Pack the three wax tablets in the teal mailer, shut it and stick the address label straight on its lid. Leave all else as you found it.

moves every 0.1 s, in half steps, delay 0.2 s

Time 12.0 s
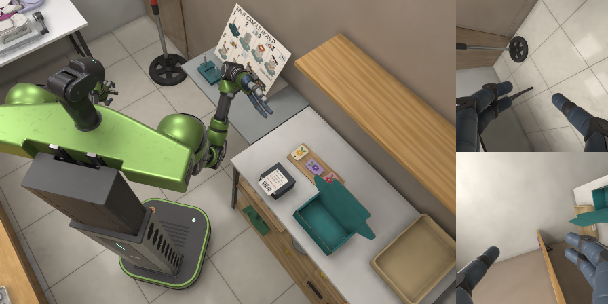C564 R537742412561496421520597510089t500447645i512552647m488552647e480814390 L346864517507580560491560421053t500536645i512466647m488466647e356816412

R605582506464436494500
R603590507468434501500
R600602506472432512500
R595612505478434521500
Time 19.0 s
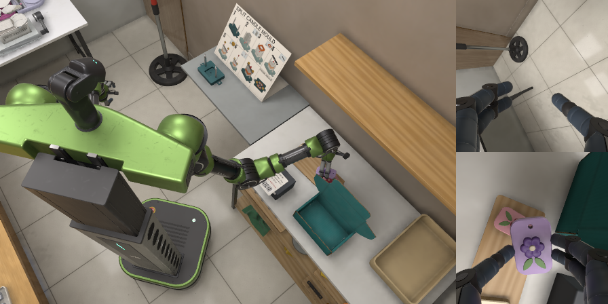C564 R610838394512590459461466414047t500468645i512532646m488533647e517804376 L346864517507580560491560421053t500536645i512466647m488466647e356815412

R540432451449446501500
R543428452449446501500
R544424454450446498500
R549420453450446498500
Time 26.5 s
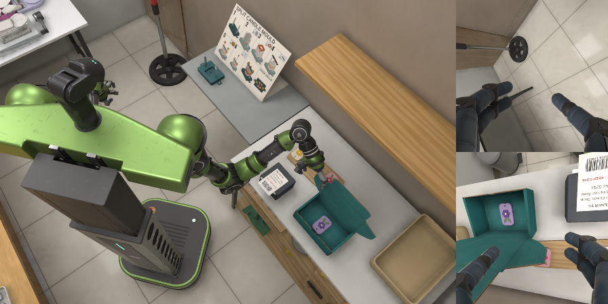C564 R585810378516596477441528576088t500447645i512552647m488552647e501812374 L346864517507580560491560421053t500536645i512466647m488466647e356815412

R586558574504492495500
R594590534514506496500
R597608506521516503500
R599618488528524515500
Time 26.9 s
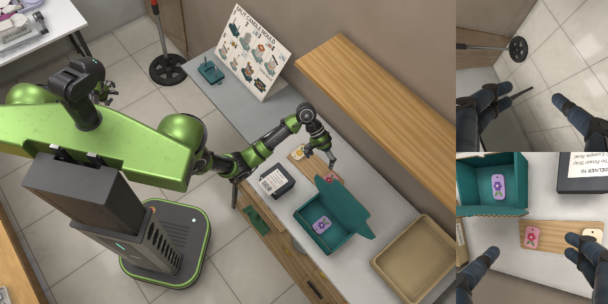C564 R597815397519595475434531569088t500447645i512552647m488552647e508807384 L346864517507580560491560421053t500536645i512466647m488466647e356815412

R596618480533528522500
R573608474535526523500
R546590467532524518500
R520558471522516510500
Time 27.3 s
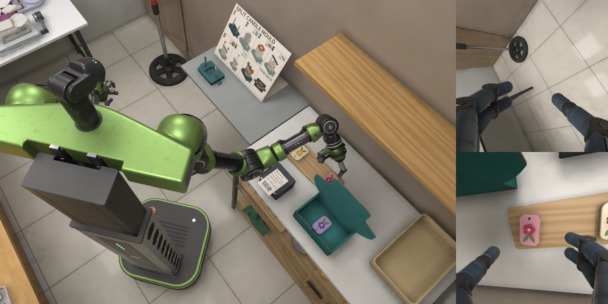C564 R616837396505599491444511582088t500447645i512552647m488552647e524797383 L346864517507580560491560421053t500536645i512466647m488466647e356815412

hold
hold
hold
hold
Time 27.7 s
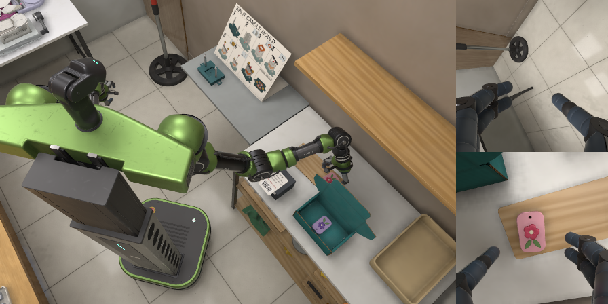C564 R618844393500600500450500586088t500447645i512552647m488552647e528795381 L346863517507580560491560421053t500536645i512466647m488466647e356815412

R498512497t500505500i500496500m500496500
R497526495t500506500i500495500
R497538495t500506500i500495500m500496500
R498542497t500506500i500495500m500495500
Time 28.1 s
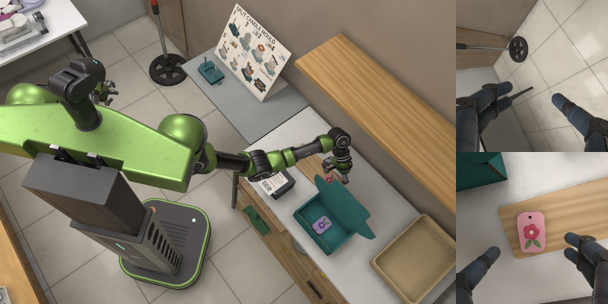C564 R618845393500600500450500586084t500450645i512550647m488550647e527795380 L346864517507580560491560421053t500536645i512466647m488466647e356815412

R496544498t500505500i500495500
R496542498t500505500i500495500m500495500
R496538498t500505500i500495500m500495500
R497530499t500505500i500495500m500495500
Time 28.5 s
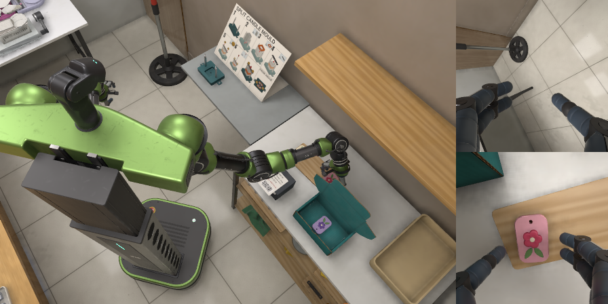C564 R618854392500600500450500586070t500457645i512544647m488544647e527795380 L346864517507580560491560421053t500536645i512466647m488466647e356815412

R499518498t500505500i500495500m500495500
Rt500505500i500495500m500495500
Rt500505500i500495500m500495500
Rt500505500i500495500m500495500
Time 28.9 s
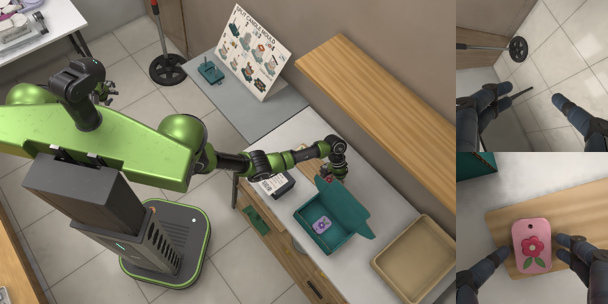C564 R618858392500600500450500586059t500462645i512539647m488539647e527795380 L347864517507580560491560421053t500536645i512466647m488466647e356815412

Rt500505500i500495500m500495500
R497498499t500505500i500495500m500495500
Rt500499500i500499500m500499500
Rt500505499i500496499m500496499
Rt500510498i500493499m500493499
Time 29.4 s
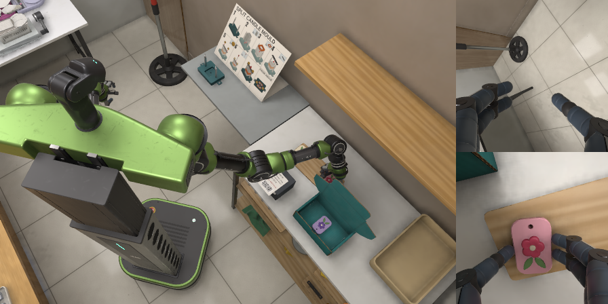C564 R618858392500600500450500586049t500467646i512534647m488534647e527795380 L346864517507580560491560421053t500536645i512466647m488466647e356815412

Rt500514497i500490498m500490498
hold
Rt500514497i500489498m500489498
Rt500513497
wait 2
R497478499
R495456503
R487428525497494507500
R471418551494488513500
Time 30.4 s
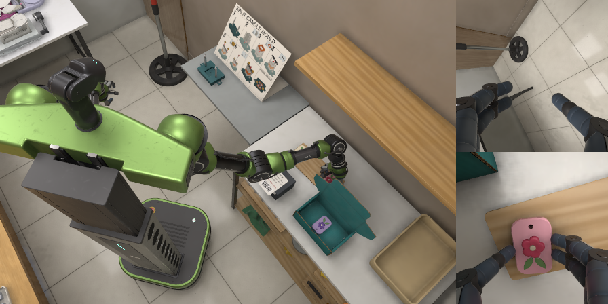C564 R618856393500600500450500586047t500469645i512533647m488533647e527795380 L347864517507580560491560421053t500536645i512466647m488466647e356815412

R441430576493480519500
R410454582496476517500
R380468560505474511500
R361470527512476504500
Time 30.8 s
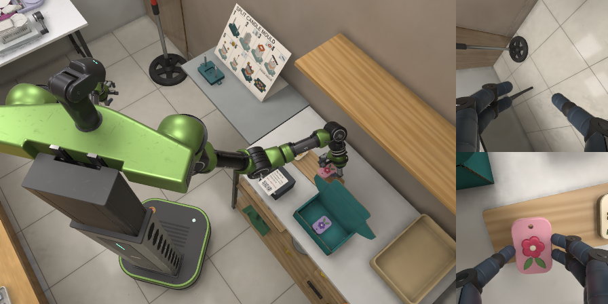C564 R610844403492600496441499581047t500469645i512533647m488533647e524796385 L346864517507580560491560421053t500536645i512466647m488466647e356815412

R355464486516482499500
R359462455517486497500
R379460422516492495500
R405464396512498493500
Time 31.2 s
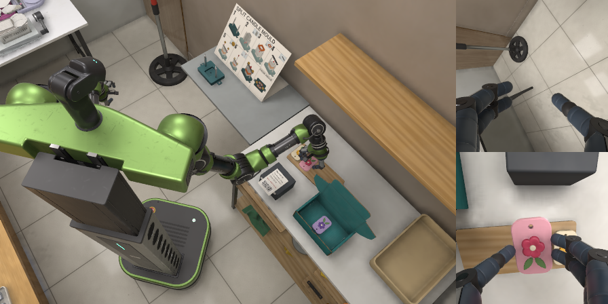C564 R586839404492600503432493573047t500469645i512533647m488533647e505809379 L346864517507580560491560421053t500536645i512466647m488466647e356816412

R447474373508504490500
R488486359503508489500
R528494356503510489500
R553500357502510487500
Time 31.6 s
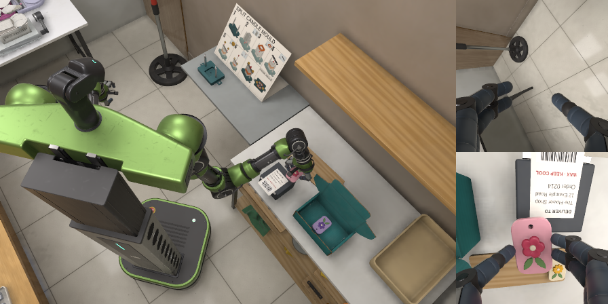C564 R575834388497600508431492572047t500469645i512533647m488533647e493815370 L346864517507580560491560421053t500536645i512466647m488466647e356815412

R567502362503510486500
R574504365500510486500
R579504369500510486500
R580506375500508486500
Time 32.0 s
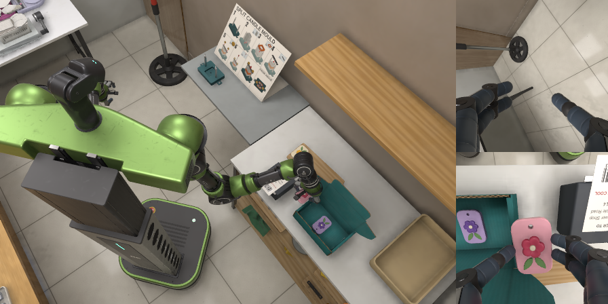C564 R584834364504599510435495576047t500469645i512533647m488533647e492816364 L346864517507580560491560421053t500536645i512466647m488466647e356815412

R576506392502508487500
R563506412501508490500
R542502446
R519500474
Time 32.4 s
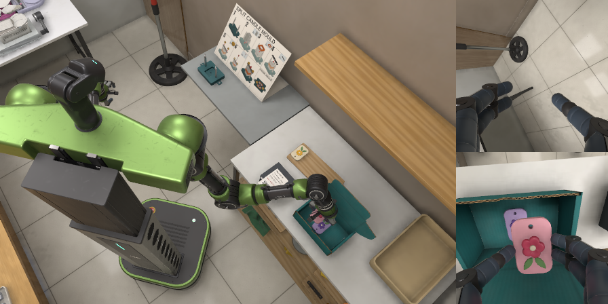C564 R598835344512599511439498579047t500469645i512533647m488533647e500813358 L346864517507580560491560421053t500536645i512466647m488466647e356815412

hold
hold
R497498499499500498500
R499500498
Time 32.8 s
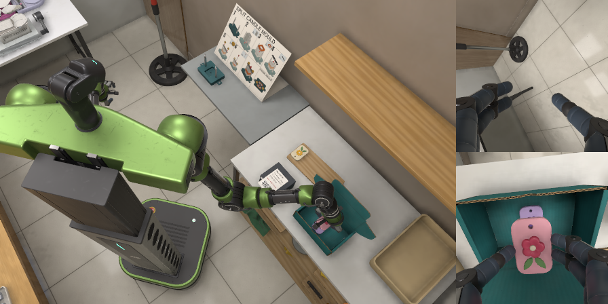C564 R602836339514598511440499580047t500469645i512533647m488533647e504812356 L346864517507580560491560421053t500536645i512466647m488466647e356815412

R500516500495500503500
R502536503492500510500
R504558507488500515500
R507572507486500518500
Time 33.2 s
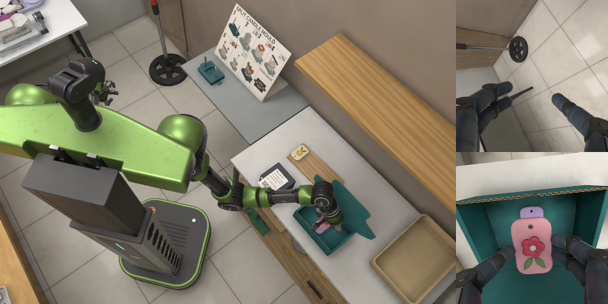C564 R602837339513599509440500580047t500469645i512533647m488533647e504812356 L346864517507580560491560421053t500536645i512466647m488466647e356815412

R506574506487500517500
R505568504490498514500
R504550502
R500532500
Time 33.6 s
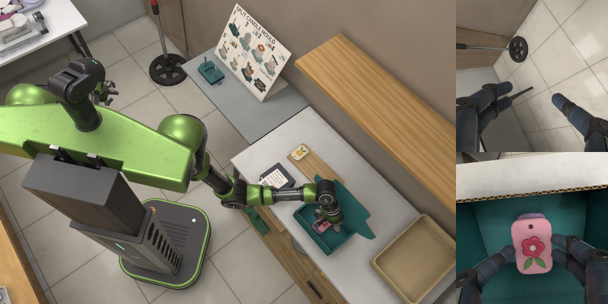C564 R603851340502600501440500580047t500469645i512533647m488533647e507811358 L347864517507580560491560421053t500536645i512466647m488466647e356815412

R497516499
R497506499
hold
hold
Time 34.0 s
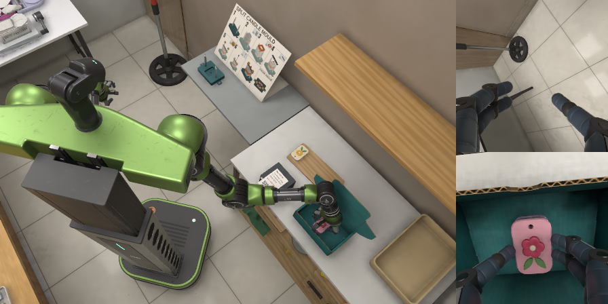C564 R604856341501600500439501580047t500469645i512533647m488533647e507811359 L346864517507580560491560421053t500536645i512466647m488466647e356815412

hold
R499494498t500507499i500494499m500494499
R497490499t500499500i500499500m500499500
R497486499t500499500i500502500m500502500
R497482499t500498500i500503500m500503500
R499468498t500497500i500504500m500504500
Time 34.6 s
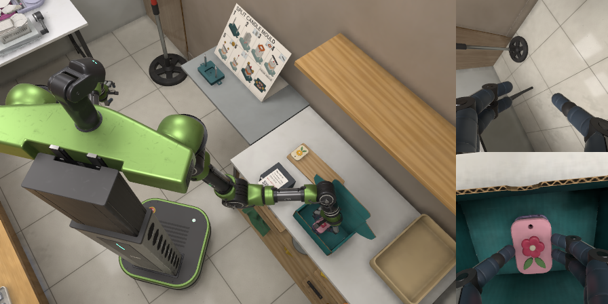C564 R604855341501600500439501580048t500468645i512533647m488533647e507811359 L346864517507580560491560421053t500536645i512466647m488466647e356815412

R499446498t500491500i500508500m500508500
R502412499t500484500i500515500m500515500
R503380501501498497500t500484500i500514500m500514500
R503358505501496494500t500489500
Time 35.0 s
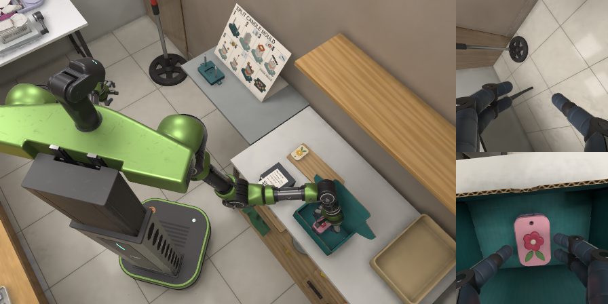C564 R604849341501600500439501580062t500461645i512540647m488540647e508810358 L346864517507580560491560421053t500536645i512466647m488466647e356815412

R499350510502494492500
R493350519503490489500
R490352525503488489500t500499500
R484356536502486487500
